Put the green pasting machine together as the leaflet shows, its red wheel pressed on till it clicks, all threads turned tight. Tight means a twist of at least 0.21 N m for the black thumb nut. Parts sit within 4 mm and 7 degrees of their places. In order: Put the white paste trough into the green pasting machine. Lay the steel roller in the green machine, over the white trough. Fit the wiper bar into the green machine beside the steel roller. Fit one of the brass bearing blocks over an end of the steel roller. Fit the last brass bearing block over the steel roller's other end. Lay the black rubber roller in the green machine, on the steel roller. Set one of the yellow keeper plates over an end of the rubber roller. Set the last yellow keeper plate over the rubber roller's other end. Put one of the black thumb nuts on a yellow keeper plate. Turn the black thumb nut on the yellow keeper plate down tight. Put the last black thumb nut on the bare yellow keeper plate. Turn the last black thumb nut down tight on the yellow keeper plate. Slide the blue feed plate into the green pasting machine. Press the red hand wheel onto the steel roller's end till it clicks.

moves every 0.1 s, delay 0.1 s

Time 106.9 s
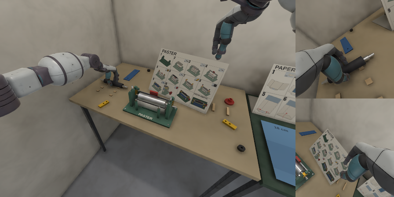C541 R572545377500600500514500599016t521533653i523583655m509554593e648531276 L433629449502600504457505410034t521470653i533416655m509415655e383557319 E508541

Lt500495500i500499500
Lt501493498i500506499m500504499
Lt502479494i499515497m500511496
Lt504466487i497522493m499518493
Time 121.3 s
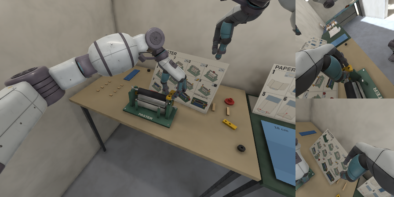C541 R572544377500600500514500599016t521533653i523583655m509554593e648531276 L529592368500600499410500544018t522463653i534426655m510423654e411558332 E508541

hold
hold
hold
L501501501499496501500
L503502501499491501500
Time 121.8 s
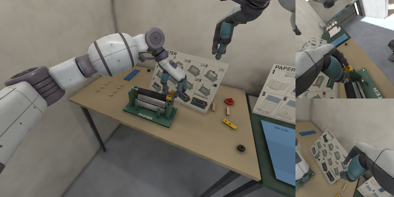C541 R572544377500600500514500599016t521533653i523583655m509554593e648531276 L529592368500600499410500543018t522463653i534426655m510423654e411558332 E508541

L502505501500492501500
L500508500
L500509500500499500500
L500508500
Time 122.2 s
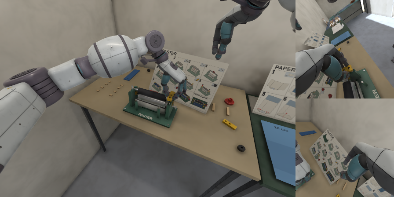C541 R572544377500600500514500599016t521533653i523583655m509554593e648531276 L529594368499600498406499535018t522463653i534426655m510423654e410559332 E508541

L500505500
hold
hold
hold
L500504500
